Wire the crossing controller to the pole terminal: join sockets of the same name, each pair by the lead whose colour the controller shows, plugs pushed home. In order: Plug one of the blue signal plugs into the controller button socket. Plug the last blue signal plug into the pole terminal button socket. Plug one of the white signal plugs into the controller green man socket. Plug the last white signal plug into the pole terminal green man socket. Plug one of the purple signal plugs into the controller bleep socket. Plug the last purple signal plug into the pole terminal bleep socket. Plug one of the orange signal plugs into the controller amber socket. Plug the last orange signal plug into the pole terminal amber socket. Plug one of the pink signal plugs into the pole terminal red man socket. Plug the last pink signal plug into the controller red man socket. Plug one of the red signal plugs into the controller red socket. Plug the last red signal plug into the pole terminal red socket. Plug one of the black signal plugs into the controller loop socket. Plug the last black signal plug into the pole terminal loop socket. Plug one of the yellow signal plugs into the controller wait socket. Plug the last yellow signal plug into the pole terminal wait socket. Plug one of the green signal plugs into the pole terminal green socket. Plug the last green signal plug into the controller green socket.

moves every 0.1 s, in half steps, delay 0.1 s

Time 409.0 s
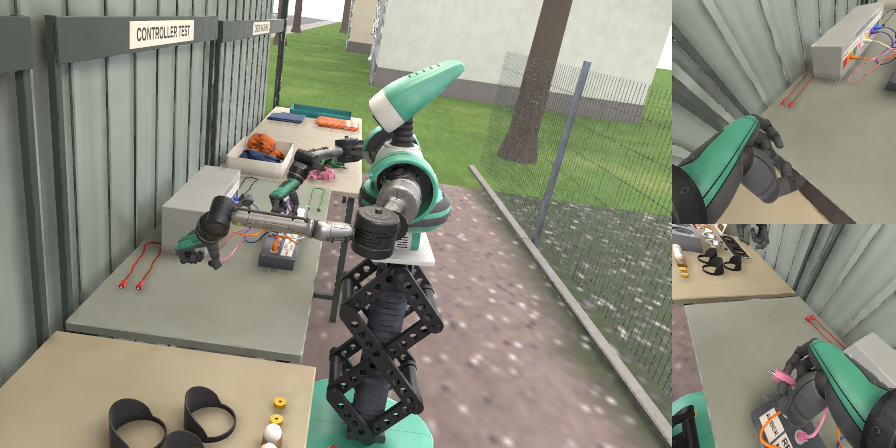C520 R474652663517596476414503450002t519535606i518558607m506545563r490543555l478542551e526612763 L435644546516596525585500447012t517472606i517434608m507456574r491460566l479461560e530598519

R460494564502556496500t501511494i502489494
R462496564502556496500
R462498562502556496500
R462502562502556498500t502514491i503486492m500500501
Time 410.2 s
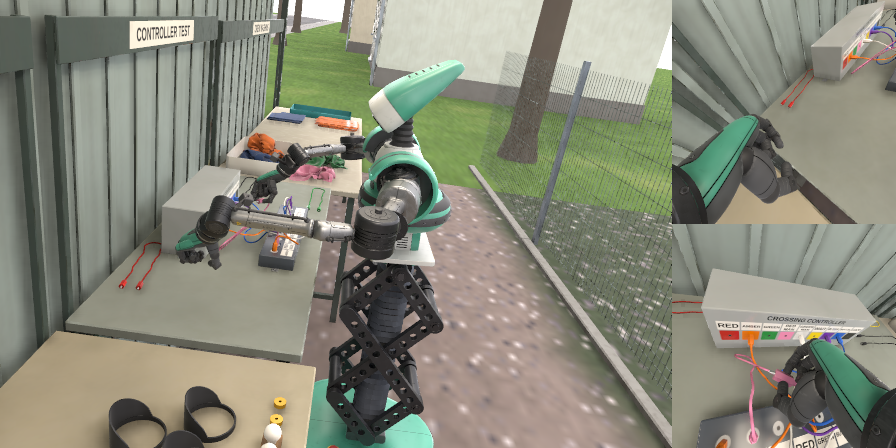C520 R452656698492596472420510560002t518535605i518558607m506546563r490543555l478542551e529611765 L435644546516596525585500447012t517472606i517434608m507456574r491460566l479461560e530598519

R474526541502556496500
R475526537504556498500t502516490i504483490
R477528533504554496500t502514492i503486492m500500499
R481532529502554496500t502515491i503485491
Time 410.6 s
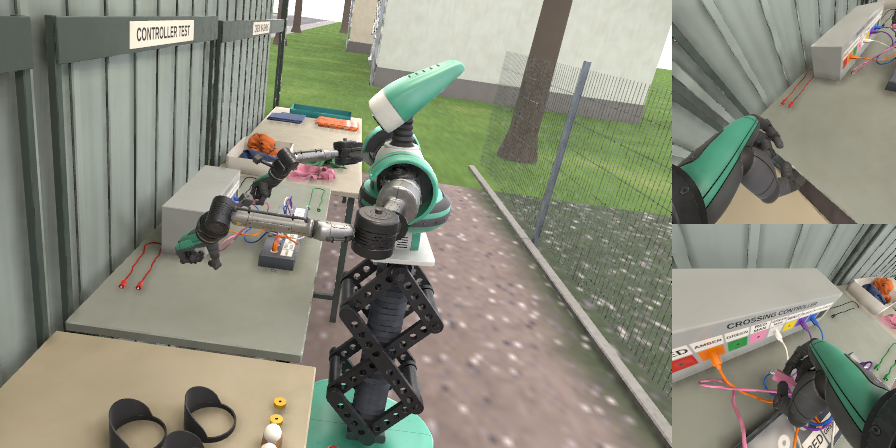C520 R445662708483596480455511589002t518535606i518558607m506546562r490543555l478542551e521617759 L435644546516596525585500447012t517472606i517434608m507456574r491460566l479461560e530598519

R483534525502556496500t501514492i503485492e465522469
R487540523502556498500t501511494i503488494e465522467
R489546518502556498500t501510495i502489495
R486556513502548496500t501510494m500500501
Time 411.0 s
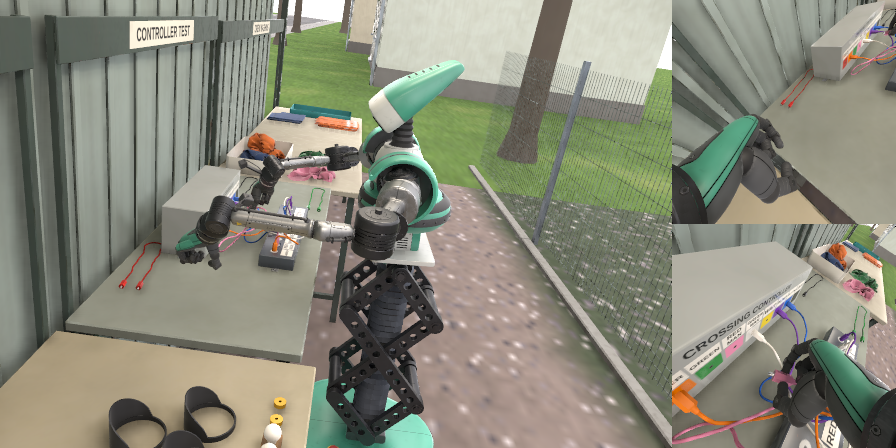C520 R442669712479597487489511599002t518535606i524558608m506546562r490543555l478542551e516621754 L435644546516596525585500447012t517472606i517434608m507456574r491460566l479461560e530598519

R480566509502536498500
R476558505500522498500t503511494i500488493
R472534503t503513493i501486492
R478512501t503515491i499484490
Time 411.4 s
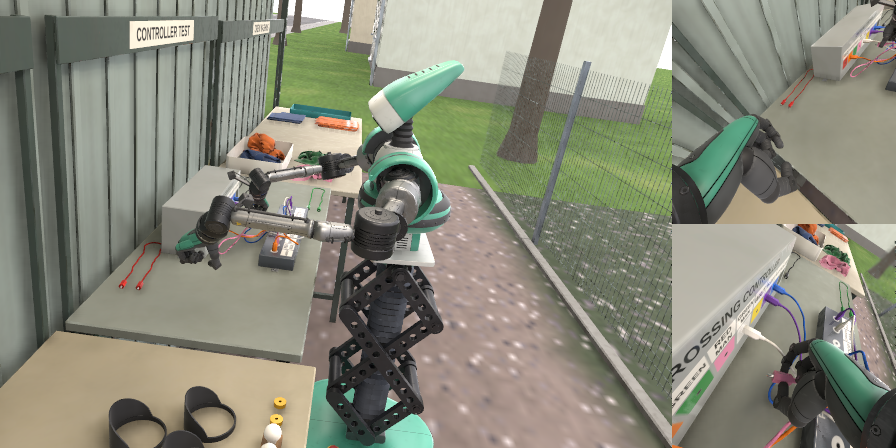C520 R438681714479597492512511599002t517534606i525557608m506546563r490543555l478542551e511627746 L435644546516596525585500447012t517472606i517434608m507456574r491460566l479461560e530599519

R490502500t503511494i497488493
Rt502510495i502490495
R500498500
Ri501489494
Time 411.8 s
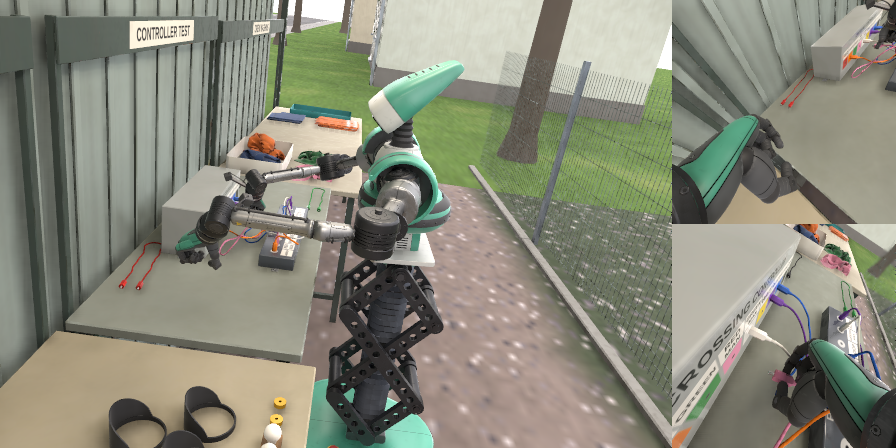C520 R436682714479597492512511599003t519534606i519558608m506546563r490543555l478542551e510628745 L435644546516596525585500447012t517472606i517434608m507456574r491460566l479461560e530598519

hold
hold
R492500500500502502500
R484502501500504504500
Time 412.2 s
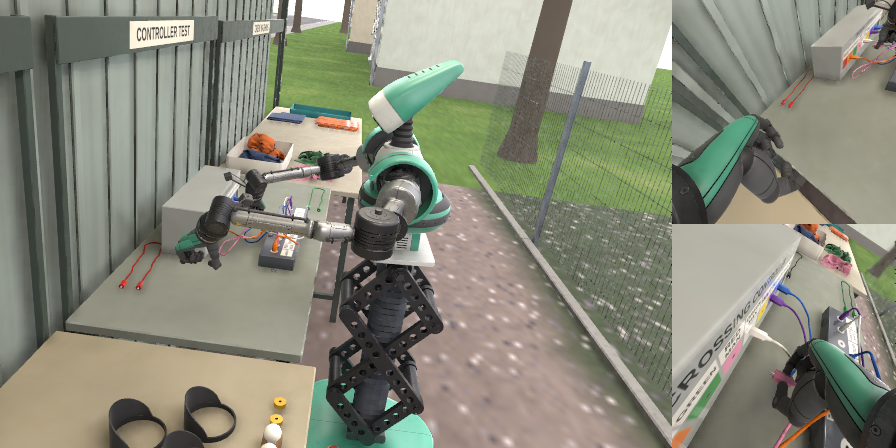C520 R436682714479597492512511599003t519534606i518558608m506546563r490543555l478542551e510628745 L435644546516596525585500447012t517472606i517434608m507456574r491460566l479461560e530599519

R470502501500504506500
R462502503500506506500
R464502503
R472502501500502504500
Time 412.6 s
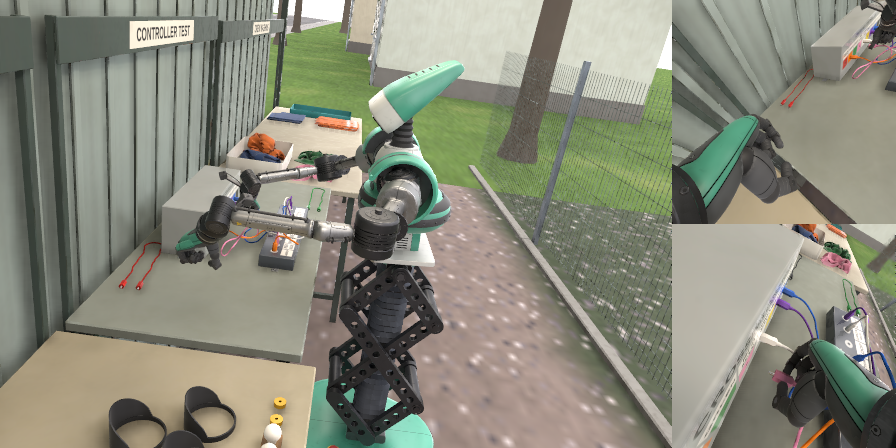C520 R429682715475597493516511598003t519534606i518558608m506546563r490543555l478542551e507628742 L435644546516596525585500447012t517472606i517434608m507456574r491460566l479461560e530599519

R478500501500502504500
R484500501e490492490
R490498500
hold
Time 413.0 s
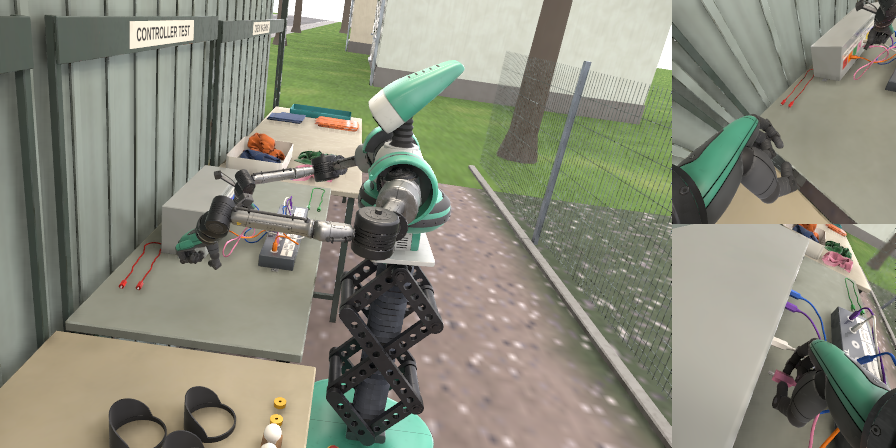C520 R425683715473596493516512598003t519534606i518558608m506546563r490543555l478542551e505628739 L435644546516596525585500447012t517472606i517434608m507456574r491460566l479461560e530598519

hold
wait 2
R496500500
R490502500500500498500
R488500500
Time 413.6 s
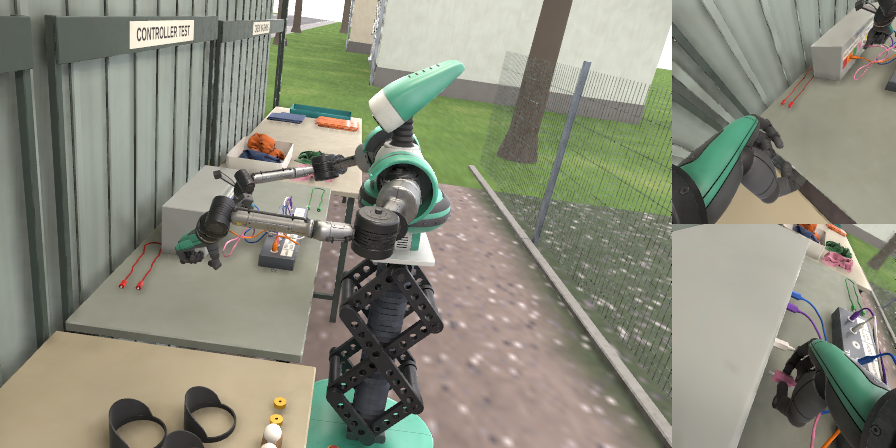C520 R424683715474596493516512598003t519534606i518558608m506546563r490543555l478542551e504627738 L435644546516596525585500447012t517472606i517434608m507456574r491460566l479461560e530598519

R488500500
R488498500
R488498500
R486498499
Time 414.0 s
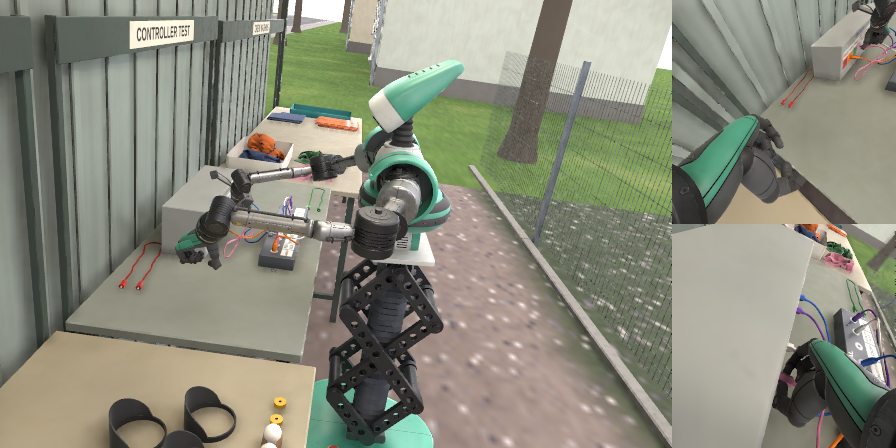C520 R421683715474596493516512598003t519534606i518558608m506546563r490543555l478542551e502627736 L435644546516596525585500447012t517472606i517434608m507456574r491460566l479461560e530598519

R484500497
R480500497t502513493i503487492
R476500497500498500500t502515491i503484490
R474500495t503517490i504482489
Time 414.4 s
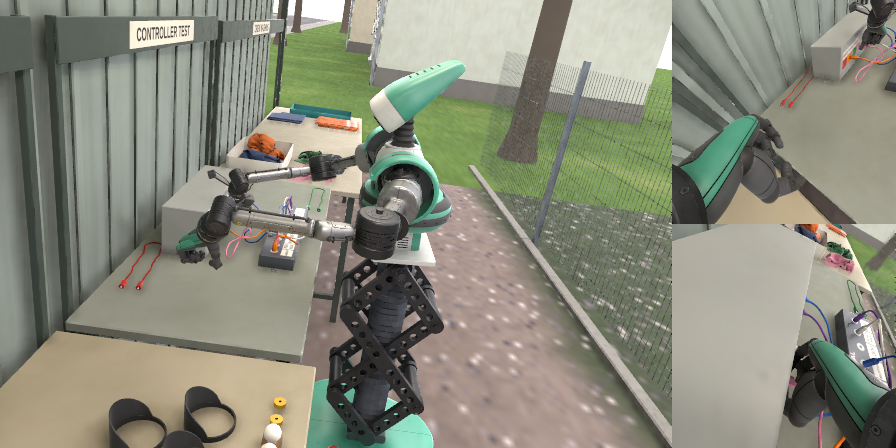C520 R420683715475596493517511598003t517534605i518558608m506546563r490543555l478542551e501627734 L436644546515596525585500447012t517472606i517434608m507456574r491460566l479461560e530598519

R474498495t505519489i505480487
Rt505520488i505477484
R484498493t505521488i505477483
hold
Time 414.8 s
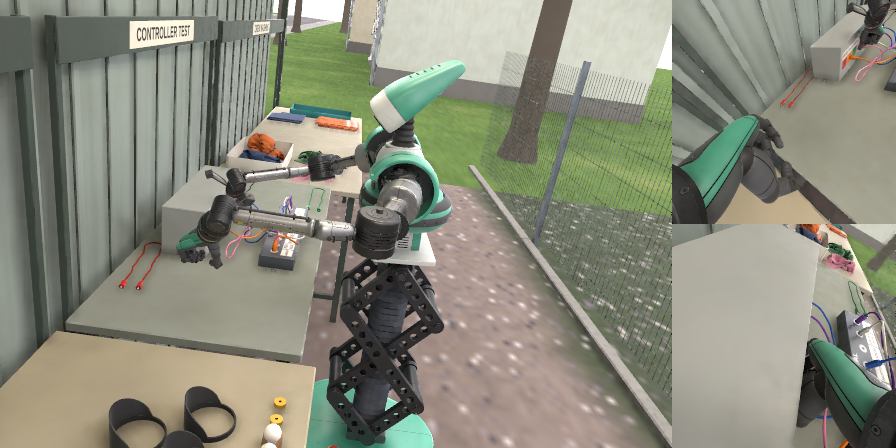C520 R418683715475597493517511598001t515536604i518559608m506546563r490543555l478542551e500626733 L436644547515596525585500447012t517472606i517434608m507456574r491460566l479461560e530598519

hold
R496500496t505516492i504481488
R506500502t502505498i501492497
R506500502t500499500i500499500
Ri500501500
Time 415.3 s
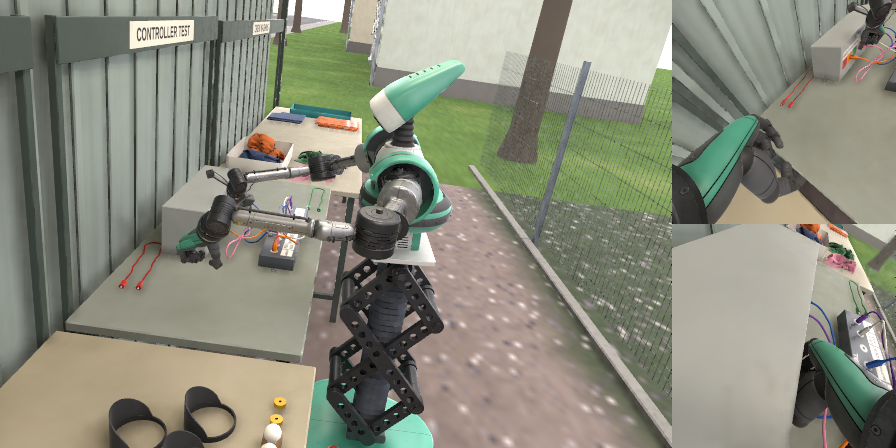C520 R418683715474596493516512598002t515536604i518559608m506546563r490543555l478542551e501627734 L435644546516596525585500447012t517472606i517434608m507456574r491460566l479461560e530598519

Rt499498499i500501499
Rt499498499i500501499
R502502500t499494500i499505499m500499502r500499501l500499501
Rt501493502i499506500m500498506r500497503
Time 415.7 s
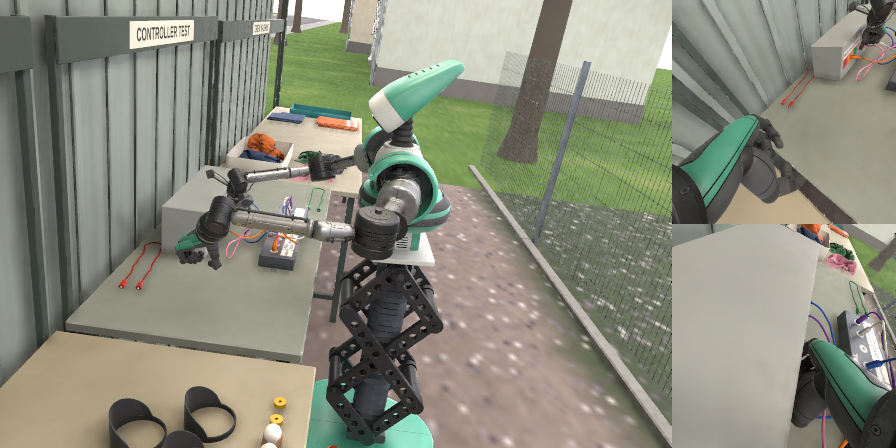C520 R419683715474596493516512598005t515534604i518562608m506546563r490543555l478542551e501627734 L435644546516596525585500447012t517472606i517434608m507456574r491460566l479461560e530598519

Rt502495502i499504500m500498507r500499505l501498505
Ri500502500m500499507r500497505l501499504
Rt502500501m500500506r500499507l501499506
hold
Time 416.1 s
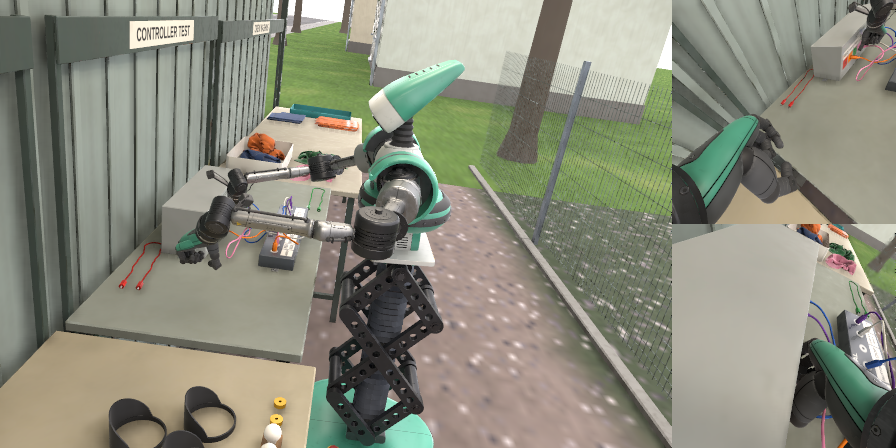C520 R419683715475596493516511598013t516527606i517566607m506543571r490540561l479540555e501627734 L435644546516596525585500447012t517472606i517434608m507456574r491460566l479461560e530598519

Rl500499504
R500500504m500500502r500500502l500500502
Rm500500502l500500501
Rm500501502
